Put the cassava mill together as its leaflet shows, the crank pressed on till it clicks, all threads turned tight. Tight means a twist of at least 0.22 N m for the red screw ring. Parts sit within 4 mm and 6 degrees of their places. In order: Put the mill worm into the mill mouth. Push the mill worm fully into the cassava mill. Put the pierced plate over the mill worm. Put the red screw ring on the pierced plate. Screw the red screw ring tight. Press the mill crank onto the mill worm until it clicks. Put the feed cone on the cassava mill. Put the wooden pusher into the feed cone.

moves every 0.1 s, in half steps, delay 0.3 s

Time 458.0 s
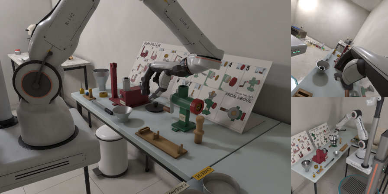C520 R498578466461589524442456568018t522547676i533586678m508586677r486557594l470555584e474466412

R465530491
R485512495502500501500
hold
hold
hold
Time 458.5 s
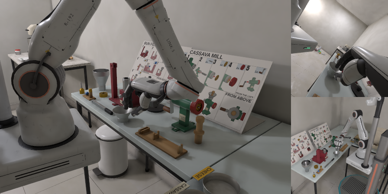C520 R484589461461584538441446560018t522547676i533586678m508586677r486557594l470555584e476467410

R494510504
R488522508500498500500
R484524510
R488518508
R493512506
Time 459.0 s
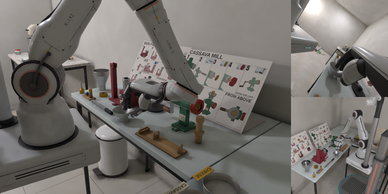C520 R483591461461584538441445559018t522547676i533586678m508586677r486557594l470555584e478468411

hold
hold
hold
hold
R500500500t500502500i500498500m501498500
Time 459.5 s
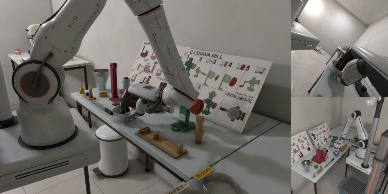C520 R481594463461584538441445559018t522547676i533586678m508586677r486557594l470555584e480470412

Rt500504500i500495500m501496500
hold
Rt500504500i500495500m500496500
Rt499504500i500495500m500496500
Ri500495500m500496500
Rt500504500i500500499m500495500
Rt500499500m500495500
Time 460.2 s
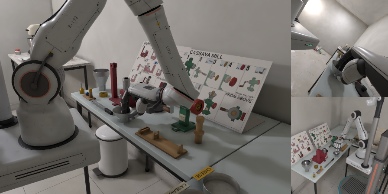C520 R482595463461584538441445559006t522553676i533580678m509580678r486557594l470555584e480470412

Rt500501500i500498500m499500500
Rt501509497i499493499m499497498r500500498l500500499
Rt502520493i498489497m499494496r500500496l501500496
Rt503525490i497488495m499489494r500500496l501501496
Rt503523491r500500496l501501496
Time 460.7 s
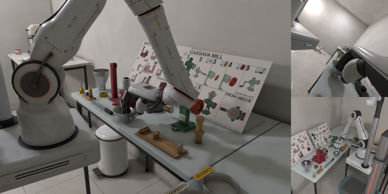C520 R482595463461584538441445559002t521554677i534577678m509578678r486557593l470555584e480470412

Ri498488495r500500496l501501496
Rr500501496
Rr500501496l500501497
Rr500501496l500501497
R501498498
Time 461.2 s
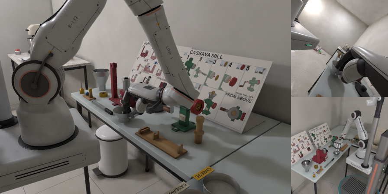C520 R482595463461584538441445559000t521556676i534576678m508577677r486557586l470557577e480470412

R505482498501502498500r500501497l500501497
R513462495501506498500
R526444492500510500500r499502498l500501498
R538436489502514501500
R553432484502518501500
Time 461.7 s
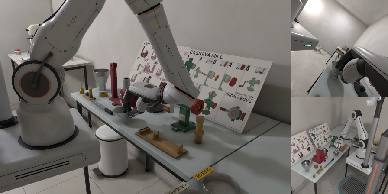C520 R483591463462584539441446560000t521556676i534576678m508577677r486558581l469559573e477468411

R561430481500522500500i497488495r500502499
R565432481500522500500
R568432480500524500500
R571434479500524500500
R572434477500524500500
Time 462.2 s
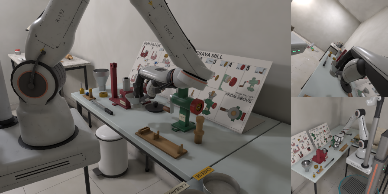C520 R498573459470584545453446570000t521556676i534576678m508577677r486561580l469559572e468462405

R572436477502526501500
R572440477502526501500
R574444476500526500500
R577448475500526500500
R572464476501526498500
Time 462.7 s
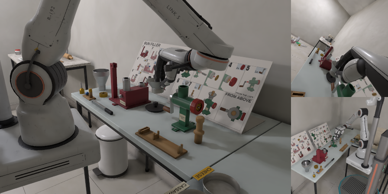C520 R518556454480584551470446579000t521556676i534576678m508577677r486561580l469559572e463459400

R566482479501524498500
R543494487500516500500
R516498494
R501498498501502498500
hold
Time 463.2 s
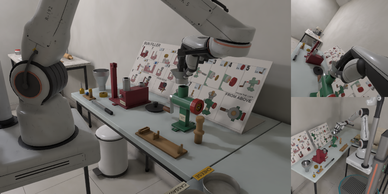C520 R537548449490584554487446583000t521556676i534576678m508577677r486561580l469559572e464460397

Rt502522492i497487495m500490495
hold
hold
R499506497508500501500
R500514496517500506500
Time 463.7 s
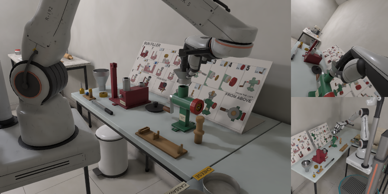C520 R537548449491584554488445583000t521556676i534576678m509577677r486561580l469559572e464460397

R501520494521500507500
R501520494522500505500
R500520491522500505500
R501522487522500505500
R500520491514500502500
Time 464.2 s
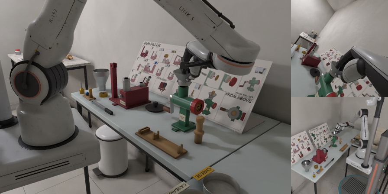C520 R537551448489575565490434575000t521556676i534576678m510577677r486561580l469559572e471464394

R498514499
R495508506498500499500
R496504509494500499500
R496500514483500499500
R497498516473500497500
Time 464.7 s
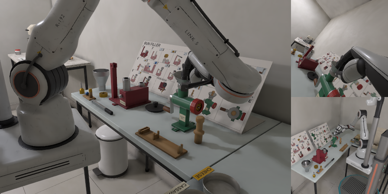C520 R538555447487568572492427568000t521556676i534576678m510577677r486561580l469559572e477468392

R496500509477500496500
R497502503486500496500
R497502501
hold
hold
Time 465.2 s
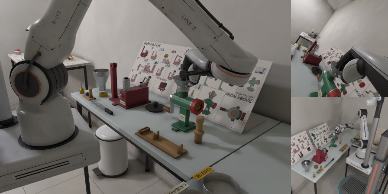C520 R537557450488579560490439579000t521556676i534576678m510577677r486561580l469559572e472464395

Rt503521492i497486494
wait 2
Rt501511497i498493498m499495498
Rt499500500i499500500m500499500
Rt500499500i500501500m500501500
Rt500499500i500502500m500502500
Rt500499500i500502500m500502500
Rt500498500i500503500m500503500
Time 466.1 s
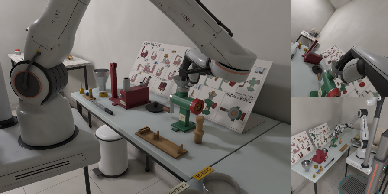C520 R537557450489580560490439579001t521555676i533577678m510578678r486561580l469559572e471464396

Rt501493500i500508500m500507500r500497504l501498505
Rt501494500i500508500r500496505
Ri500505500r500498508l501498508
Ri500501500m499501500r500499505l501499506
R500490491l501499505
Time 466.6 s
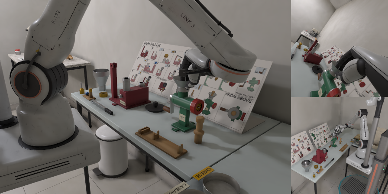C520 R537557450489580560490439579013t521550676i534584678m510584678r486559582l469558575e471464396

R503472475499498497500r500500503l501499503
R503464460500496489500t500494500i500505500m500506500r500500503l500500503
R502470452501492478500t500488500i500511500m500511500r500500503l500500502
R500486452500488471500t500488500i500512500m500512500r500500503
R497504457500484467500
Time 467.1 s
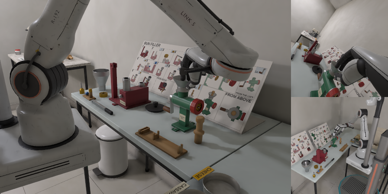C520 R538553446490580559488440579018t521547676i534587678m509586678r486557590l470555583e469463394

R496516465500484467500
R497520468500486467500
R494522469500486467500
R493524471500484467500
R495528472500484467500
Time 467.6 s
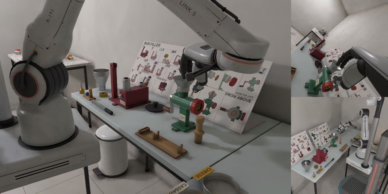C520 R539553435506580560462446576044t521534676i534599678m509600678r486557593l470555584e468462391

R497528472499484469500
R497528472499484469500
R497528472500486467500
R496530474500486467500
R498530475500486467500
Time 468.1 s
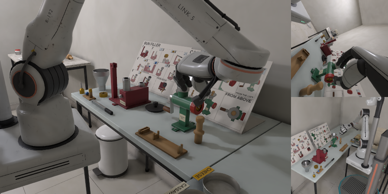C520 R539560427522575563437461568044t521534676i534599678m509600678r486557593l470556584e469463389

R499534478500484467500
R502538481498484466500
R507544490499486469500
R512552503499488473500
R514546508498490479500
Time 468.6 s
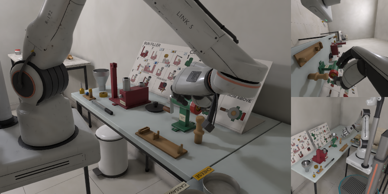C520 R540569420535564568419483557044t521534676i534599678m509600678r486557593l470556584e471465386

R508522506
R501504503497500497500
hold
hold
hold
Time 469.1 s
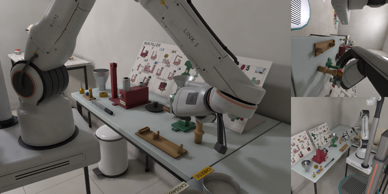C520 R543578421540557572413499549044t521534676i534599678m509600678r486557593l470556584e475468385

R504510511
R511520520
R512524523
R510520518
R504512511
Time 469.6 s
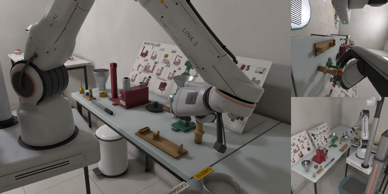C520 R543580422540558571413499550044t521534676i534599678m509600678r486557593l470556584e477469386

hold
R497498501
hold
hold
hold
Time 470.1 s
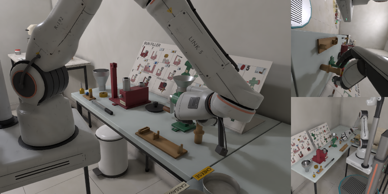C520 R545584426540558571413499550044t521534676i534599678m509600678r486557593l470556584e479470386

Rt500505500i500495500m500496500
hold
Ri500495500m500496500
Rt500503500i500495500m500496500
Rt500503500i500495500m500496500
Ri500495500m500496500
Rt500503500i500495500m500496500
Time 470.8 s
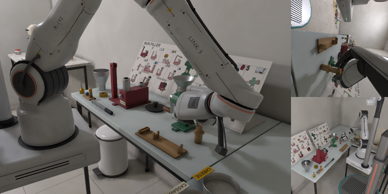C520 R545584426540558571413499550034t521539676i534594678m509595678r486557593l470556584e479470386

Rt500503500i500495500m500496500
Rt500504500i500495500m500495500
Rt500499500i500495500m500501500
Rt500504499i500498499m500499499
Rt501511497i499497498m500496498r500500497l501501497
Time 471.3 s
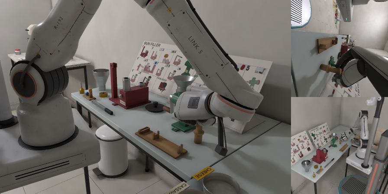C520 R545584426540558571413499550024t522542677i534586678m509589678r486557593l470556584e479470386

Rt502517496i499495498m500493498r500500496l501501496
Rt501512497i499495498m500495498r500500496
Ri499494498m500494498r500500496l501501496
Rr500500496
Rt501512497r500501496l500501497
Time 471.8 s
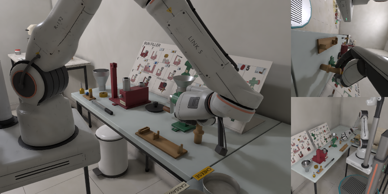C520 R545584426540558571413499550022t522544676i534585678m509589678r486557590l470556581e479470386

Rr500501496l500501497
Rr499501496l500501497
R497490501t501513496i499493498r499501496l500501497
R499472502m499493497l500501497
R498450505500498500500t501514496r500502498
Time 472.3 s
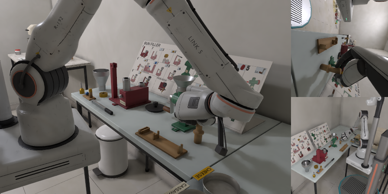C520 R545584426540558571413499550022t522544676i534585678m509589678r486558584l470558576e479470386

R499432508i498493498r500502498
R497420512499498497500t501515496l500500499
R494412517499496497500t501516496i498492498m500492498r499502499
R492406523501494498500
R493406525m500492497
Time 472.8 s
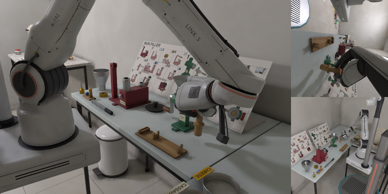C520 R545572427540558571413500549021t522544676i534585678m508588677r486560580l469559573e471465389

R491406529501494498500i499492497
R489408534501494498500
R486414542503494499500
R483420552502492501500
R479438565502490501500
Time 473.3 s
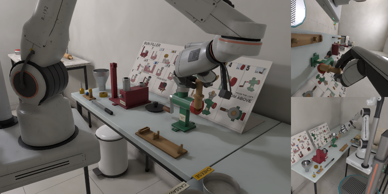C520 R543547433538559572411502546021t522544676i534584678m509588678r485561579l468559572e458458395

R475464579504490502500
R475498579505490502500
R479528565505492502500
R485536544
R491522520
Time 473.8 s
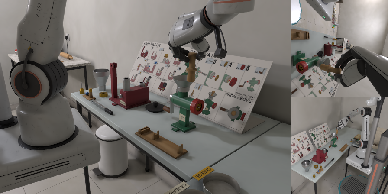C520 R538532450533559574408501540021t522544676i534584678m509588678r485561579l468559572e452455400

hold
hold
R498500499500498500500
hold
hold
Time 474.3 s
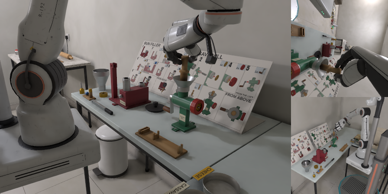C520 R535537458530558576407500537021t522544676i534584678m509588678r485561579l468559572e453455401

R500498500
hold
R501502503495500502500
R502506510482500505500
R506508516474500508500
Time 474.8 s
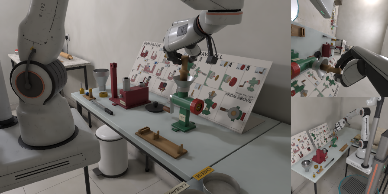C520 R535537458530558576407500536021t522544676i534584678m509588678r485561579l468559572e453456401

R506508520474500510500
R506508516481500507500
R503508508490500502500
R498506499500502500500
R495506496505502498500
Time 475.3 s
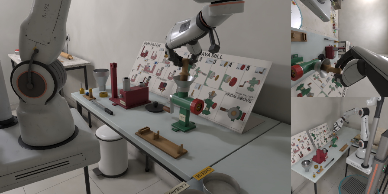C520 R537540462525573564407500536021t522544676i534584678m509588678r485561579l468559572e456456404

R495510491511500494500
R493514486517500492500
R491524481521500492500
R490532478522500490500
R492534483517500492500
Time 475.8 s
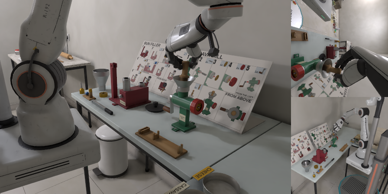C520 R536543461527568568407501537021t522544676i534584678m509588678r485561579l468559572e455456403

R497528492
R498520499
R498510499
hold
R498500499
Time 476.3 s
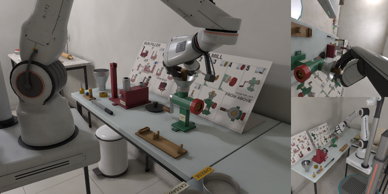C520 R535551458531558576407501537021t521544676i534584678m509588678r485561579l468559572e458457401

hold
hold
R498498499500500500500
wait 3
Rt501510497i499496499m500495498
Rt500502500i500499500m500499500
Rt500499500i500501500m500501500
Rt500499500i500501500m500502500
Rt500499500i500502500m500502500
Rt500498500i500503500m500502500
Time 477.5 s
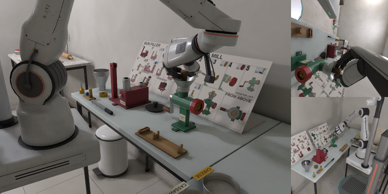C520 R535551458530558576407501537023t521542677i534585678m509589678r485561579l468559572e458457401

Rt500494500i500509500m500506500r500498503l501498503
Rt500495500i500509500m500505500r501496505l500499505
Rt501498500r501497509l500498508
Rr501500506l501498506
R496494494r500499504l501500504
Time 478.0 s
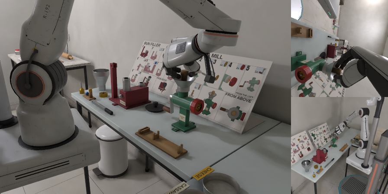C520 R535551458530558576407501537034t521537677i534592678m509594678r485560581l469558574e458457401

R490478482497500501500r499500503l501500502
R486462483490498502500t500505500i500496500m500496500r499499505l501499504
R490454507479498502500t500511500i500490500m500490500
R497458536471500502500t500512500i500488500m500488500
R504472559466500502500t500511500i500488500m500488500r500500501
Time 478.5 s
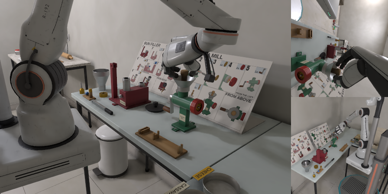C520 R534548455530559575407501537037t522537677i534596678m509596678r486557590l469557582e455456401

R511494568466500502500t500502499i499499499m500498499
R514516570467502500500t499500500i500499500m500499500
R513534567468504499500t500503500i500497500m500498500
R512550567468504499500t500506498i500496499m500496499r500500499l500500499
R507564562470504499500t500501500i500499500m500499500r500500501l501500500
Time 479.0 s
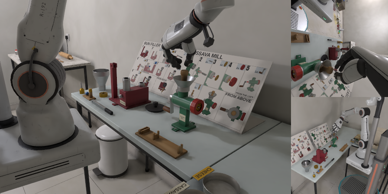C520 R535543467529579554407510535011t522550676i533583677m509582677r486557594l470555585e453456407

R501576555470506498500t500501500i499500500m500499500r500501500
R497586547470508498500t500506499i499497500m500497499r500501498l500500498
R490590537472508498500t500499500i500500501m500499500r500501500l500500499
R487594529474506499500t500501500i501500500r500500501
R484596521475506497500t501506499i500497499m500497499r500500498l501500498
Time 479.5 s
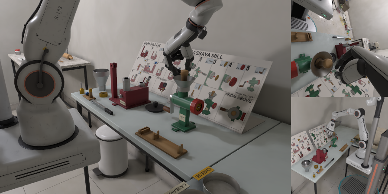C520 R537560482531591526408521534005t521553676i533580678m509580678r486557594l470555585e462461418

R483594512477508498500t500498501i500499500m500501501r500499501l500500501
R481594507478508499500t500497501m500501501
R485578504483504499500l500500502
R489544500490502498500i500501500
R495514498
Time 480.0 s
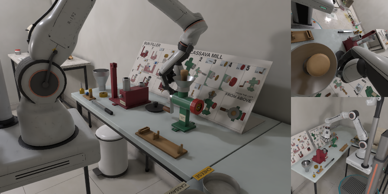C520 R534586488532595500411531534000t522556676i533578678m509578678r486557593l470555584e470468431

hold
hold
R499500497
hold
hold
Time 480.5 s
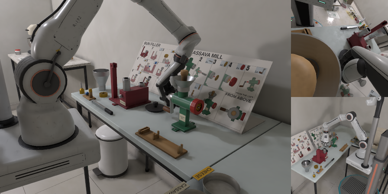C520 R533594488533594493412534533004t522554676i533579678m509579678r486557594l469555585e471470433

R493498492
R487498485
R484496482
R483496484
R490498489
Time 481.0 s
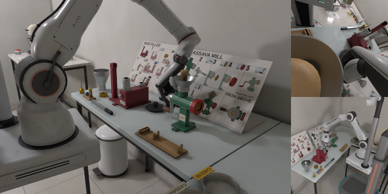C520 R531594487533594494412534533004t522554676i533579678m509579678r486557594l469555585e470469432

hold
hold
hold
R490474502t500494500i500506500m500506500
R478448501t500489500i500511500m500512500
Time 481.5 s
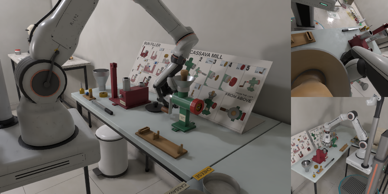C520 R529594485533594494412534533004t522554676i533579678m509579678r486557594l469555585e468468431

R459436488t500484500i500515500m500516500
R442442474t500483500i500517500m500517500
R432450461t500483500i500517500m500517500
R426458451t500483500i500517500m500516500
R422466445
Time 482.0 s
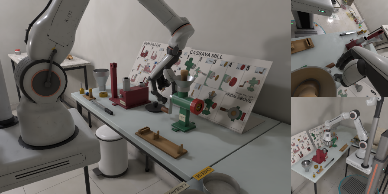C520 R521583483534594494412534533037t521537677i533595678m509596678r486557594l469555585e459461425

R421470442t500494500i500505500
R420472440
R422474439
R423478437
R425480438
